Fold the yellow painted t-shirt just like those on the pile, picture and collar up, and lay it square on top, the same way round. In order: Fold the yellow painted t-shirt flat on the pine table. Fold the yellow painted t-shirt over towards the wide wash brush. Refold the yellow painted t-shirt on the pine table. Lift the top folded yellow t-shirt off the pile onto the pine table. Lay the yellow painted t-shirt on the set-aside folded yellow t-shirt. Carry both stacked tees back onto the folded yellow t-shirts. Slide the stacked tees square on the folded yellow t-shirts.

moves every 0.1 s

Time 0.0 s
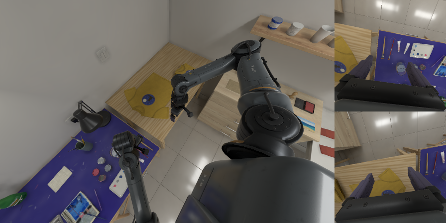C566 R515677325500600500442500418094e579579348 L453672271500600500442500418094e477648189 E444565

hold
B503498494
B510492480
B518485463
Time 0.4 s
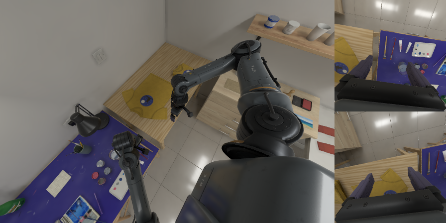C566 R515677325500600500442500418094e577579347 L453672271500600500442500418094e478648188 E444565

B525479449
B529475441
B529475441
B525478447
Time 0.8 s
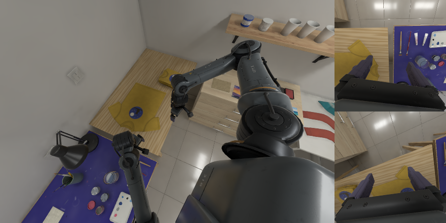C565 R515676326500600500442500418094e577579347 L453672271500600500442500418094e478648186 E444565

B519483460
B509490477
hold
hold
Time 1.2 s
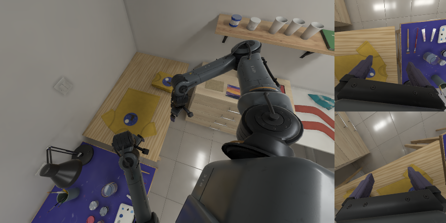C565 R515676325500600500442500418094e579579347 L453672271500600500442500418094e477648189 E444565

hold
hold
hold
hold
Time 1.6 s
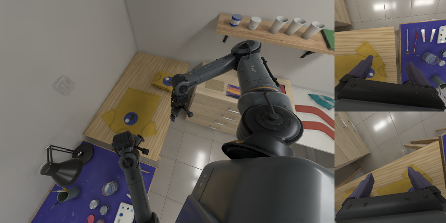C566 R515677325500600500442500418094e579579348 L453672271500600500442500418094e477648189 E444565

hold
hold
R497499502501500501500
R488498508503501503500
R476495518505502506500
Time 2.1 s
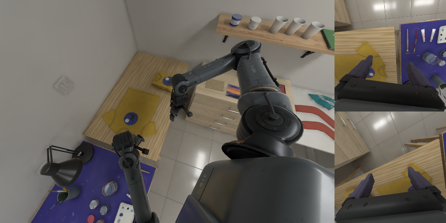C566 R513676327498600502442501419094e578579348 L453672271500600500442500418094e477648189 E444565

R463491528508503509500
R451485538511504512500
R440477547514506516500
R431466556517508519500e485505502
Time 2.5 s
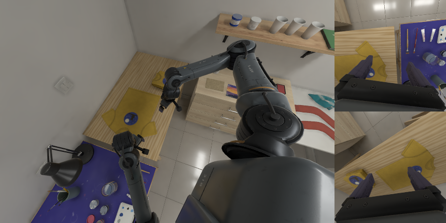C566 R496671341484597516438503422094e573580349 L453672271500600500442500418094e477648189 E444565

R426454563519511521500e481507502
R426441569520514523500e479505502
R430426575521517525500e478502502
R440414578520521526500e475503500
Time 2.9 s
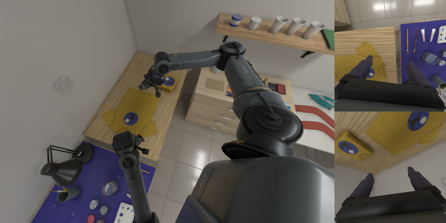C566 R465649370461579547423501436094e563582350 L453672271500600500442500418094e477648189 E444565

R454405579519526527500e474504500
R473403579517530526500e473505499
R494406576513535525500e470504498
R516418571508539523500e469503497
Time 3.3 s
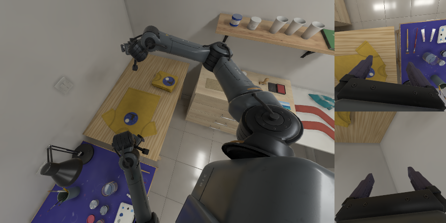C566 R448607405465547581406481470094e550584349 L453672271500600500442500418094e477648189 E444565

R535436562502541521500e470503495
R551460550495543519500e472504494
R559486535488545515500e470503493
R557512518480541510500e470503491
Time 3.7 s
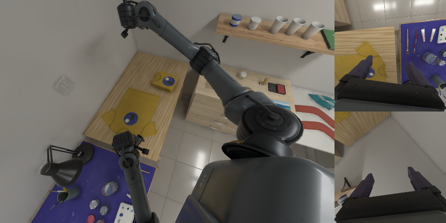C566 R469584431514548587420453539094e536585347 L453672271500600500442500418094e477648189 E444565

R538527503475526504500e473503491
R515531497474508500500e478503491
R500528495476496499500e482502493
R495528494479491499500e484502492
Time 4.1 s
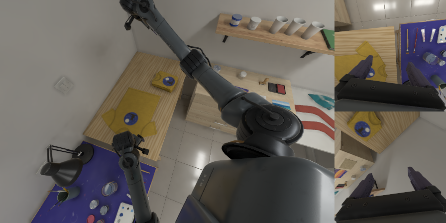C566 R478596431527576558432473568094e526586343 L453672271500600500442500418094e477648189 E444565

R494529492480490500500e486502493
R493530489480489501500e486502493
R491530487481488502500e487502493
R490530485483488502500e488502494
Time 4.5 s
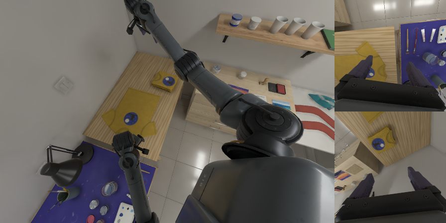C566 R475609427517592536421491560094e520587340 L453672271500600500442500418094e477648189 E444565

R489529484484488503500e488502493
R490528483485489503500e489502493
R490525482487490503500e491502495
R490523483488490504500e491501493
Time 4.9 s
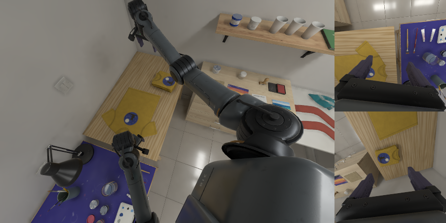C566 R470622419508598516412499547094e515588337 L453672271500600500442500418094e477648189 E444565

R491520484490491504500
R492516486492492503500
R494513488493494502500
R494510490494496502500
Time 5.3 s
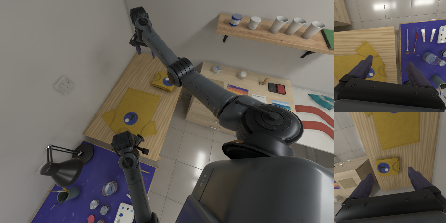C566 R467630413502600503407500536094e513589335 L453672271500600500442500418094e477648189 E444565

R496506493496497501500e496497498
R499503497e497497499
Re499499499
hold
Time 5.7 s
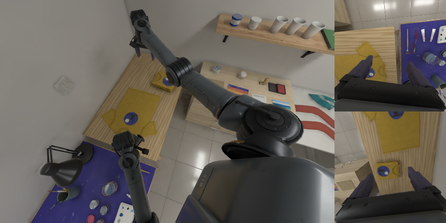C566 R465631411500600500406500533094e512588335 L453672271500600500442500418094e477648189 E444565

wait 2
L500500501
R500500500500500501500 L498499505501501502500
L495497511503502504500
L493495516505503506500
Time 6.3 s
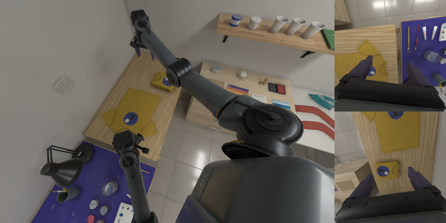C566 R465631411500600500406500533094e512589335 L452671274497600502441500419094e476648190 E444565

L491493523508504509500
L490491530510506511500
L490488536511508512500
L491485541513509513500
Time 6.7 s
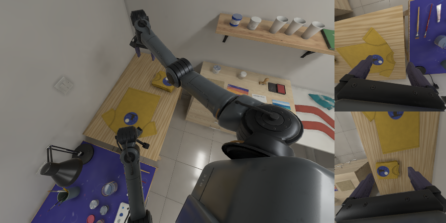C566 R465631411500600500406500533094e512589335 L448667286482597517434501425094e469646193 E444565

L493482545515511514500
L496479548516514515500
L501478551517516515500
L508478551518518514500e472485509
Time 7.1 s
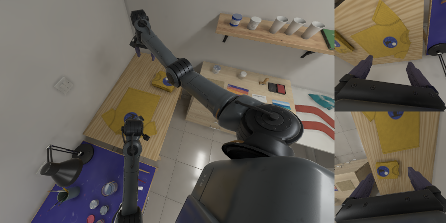C566 R465631411500600500406500533094e512589335 L447658308468584544420501440094e459641198 E444565

L514479549517520512500e469482509
L519482545516523511500e468479510
L525487540514525509500e469477509
R500500500 L529494533511527507500e469473510
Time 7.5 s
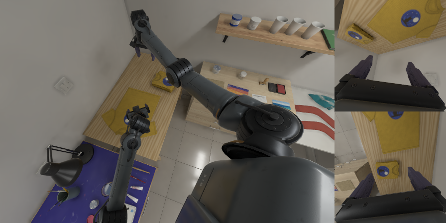C566 R465631411500600500406500533094e512589335 L454651326473567569406498465094e445631203 E444565

L532500525507529506500e470470512
L531507517502530505500e472466515
L528513509497529504500e475461518
L522517501493528503500e479458520
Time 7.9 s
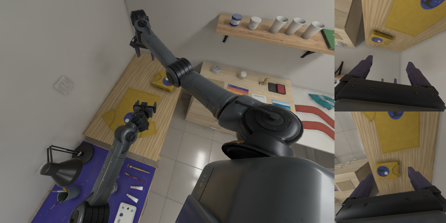C566 R465631411500600500406500533094e512589335 L469653336504561579401490513094e433616210 E444565

L514518494489526503500e484455523
L504517488485522504500e489453525
L494514484482518505500e495452526
L484509481481513506500e499452525
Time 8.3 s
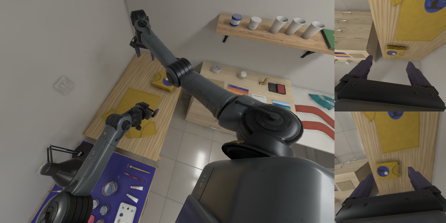C566 R465631411500600500406500533094e512589335 L471661331524576560412490547094e428596220 E444565

L475503480480509506500e503452523
L467497478480505507500e506453521
L462489477480502507500e509455518
L460482478481498506500e511459515
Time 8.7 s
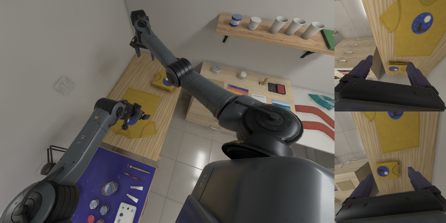C566 R465632411500600500406500533094e512589335 L457660322519592533417497556094e430576229 E444565

L461476479483495506500e511462513
L464472480485494506500e511463510
L467469483487493506500e513466509
L471469485489492505500e512473507
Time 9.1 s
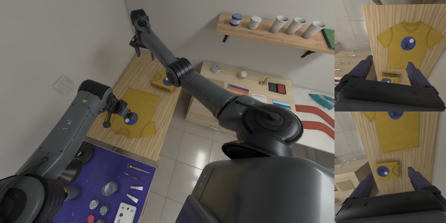C566 R465631411500600500406500533094e512589335 L440647313508599512413501549094e435560233 E444565

L476470487491491504500e512477506
L481473489493492504500e512479505
L486476491495493503500
L489481494496494502500
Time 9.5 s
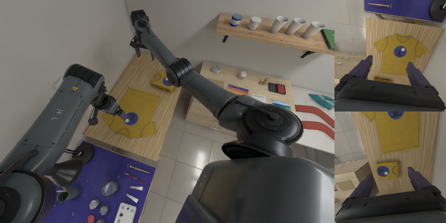C566 R465631411500600500406500533094e512589335 L431635309502600503407501537094e439551234 E444565

L492486496497496502500
L497493497498498501500
L499497499
hold
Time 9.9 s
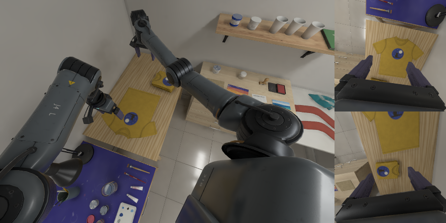C566 R465631411500600500406500533094e512589335 L429631307500600500406501533094e441549235 E444565

L500500500
hold
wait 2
R500501500 L500501500
R500503500 L500503500
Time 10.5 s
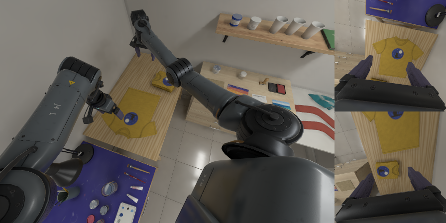C566 R465631411500600500406500533094e512589335 L429632307500600500406500533094e441549235 E444565

R500506500e499505500 L500506500e499504498
R500509500e499509500 L500509500e499508498
R500513499e500513500 L500512500e499512499
R500515500e500515500 L500515500e499515500
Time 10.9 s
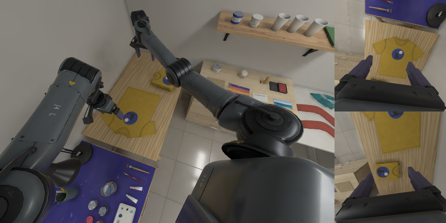C566 R465632411500600500406500533094e512588335 L429632307500600500406500533094e441548235 E444565

R500519500e500518500 L500519500e499518499
R500522500e500520500 L500522500e499520500
R500523500e500520500 L500523500e499521500
R500520500e500519500 L500520500e499519500
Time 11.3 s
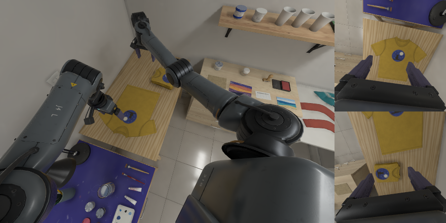C566 R465633411500600500406500533094e512588335 L429633307500600500406501533094e440549235 E444565

R500517500e500517500 L500517500e499517499
R500517500e500517500 L500517500e500517499
R500518500e500518500 L500519500e500519500
R500518500e500518500 L500518500e500518500
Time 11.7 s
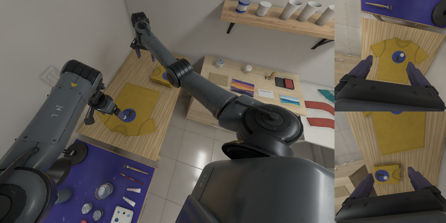C566 R465634411500600500406500533094e512588335 L429634307500600500406500533094e440549235 E444565

R500516500e500517500 L500516501e500517499
R500516500e500517500 L500516501e500517499
R500517500e500517500 L500517500e499517499
R500518500e500517500 L500518500e499517499
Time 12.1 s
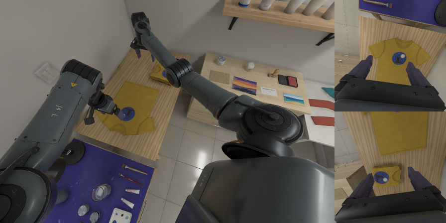C566 R465633411500600500406500533094e512588335 L429633307500600500406500533094e440549235 E444565

R500516500e500517500 L500517500e500516499
R500518500e500518500 L500518500e500518499
R500518500e500518500 L500517500e499518499
R500518500e500517500 L500517500e499518499
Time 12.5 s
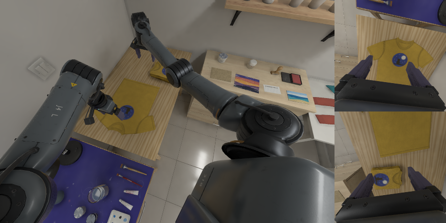C566 R465633411500600500406500533094e512588335 L429633307500600500406500533094e440549235 E444565

R500516500e500517500 L500517500e500517499
R500517500e500518500 L500518500e500518499
R500518500e500519500 L500518500e500519499
R500521500e500520500 L500521500e499520500
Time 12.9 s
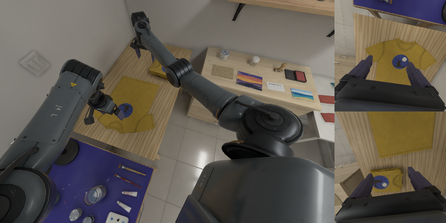C566 R465633411500600500406500533094e512589335 L429633307500600500406500533094e440550235 E444565

R500519500e500519500 L500519500e499518500
R500518500e500518500 L500518500e500518500
R500517500e500518500 L500516500e500518499
R500517500e500518500 L500517500e500518499
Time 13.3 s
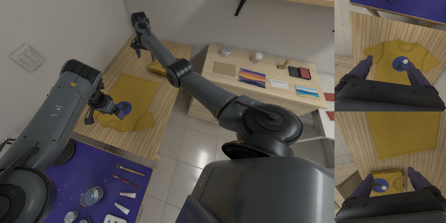C566 R465633411500600500406500533094e512588335 L429633307500600500406500533094e440549235 E444565

R500518500e500518500 L500518500e500518499
R500519500e500519500 L500519500e500519500
R500521500e500519500 L500520501e499520500
R500518500e500518500 L500518501e500518500
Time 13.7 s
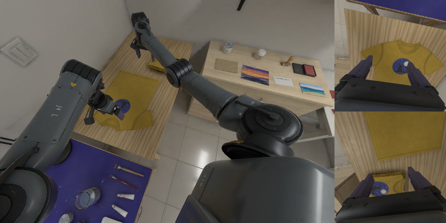C566 R465634411500600500406500533094e512588335 L429633307500600500406500533094e440549235 E444565

R500517500e500518500 L500517500e500517499
R500519500e500519500 L500519500e499519499
R500519500e500518500 L500519500e499518499
R500517500e500518500 L500518500e499517499
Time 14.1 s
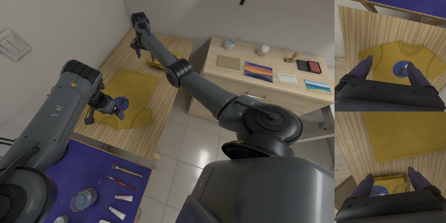C566 R465633411500600500406500533094e512588335 L429633307500600500406500533094e440549235 E444565

R500516500e500518500 L500517500e500517499
R500518500e500518500 L500517500e500518499
R500518500e500518500 L500518500e499519500
R500518500e500517500 L500518500e499518500
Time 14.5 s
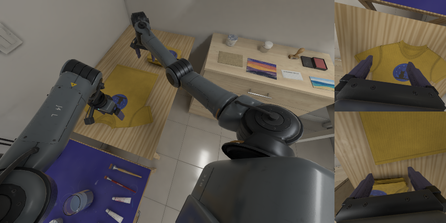C566 R465633411500600500406500533094e512588335 L429633307500600500406500533094e440549235 E444565

R500516500e500516500 L500516500e500516499
R500516500e500517500 L500517500e500516499
R500517500e500518500 L500517500e500517499
R500519500e500519500 L500518500e500519500
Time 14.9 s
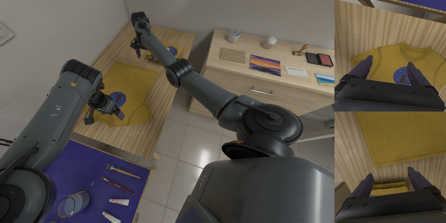C566 R465633411500600500406500533094e512588335 L429633307500600500406500533094e440548235 E444565

R500520500e500519500 L500519500e499520500
R500518500e500518500 L500518500e499518499
R500515500e500517501 L500515500e500516499
R500512500e500516501 L500512501e501515499
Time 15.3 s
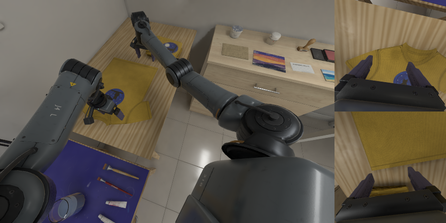C566 R465632411500600500406500533094e512588335 L429632307500600500406500533094e440548235 E444565

R500509500e500512501 L500509501e501511500
R500505501e500506500 L500506500e500506499
R500502501e500502500
Re500501500
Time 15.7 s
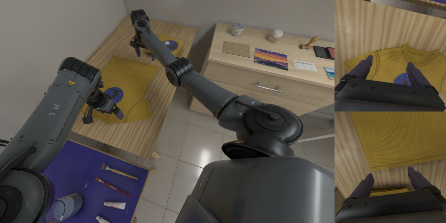C566 R465631411500600500406500533094e512588335 L429631307500600500406500533094e441548235 E444565

hold
L500501500
hold
R500501500500500500464 L500501500500500500464
R499504499 L500504500
R499508498 L499508499
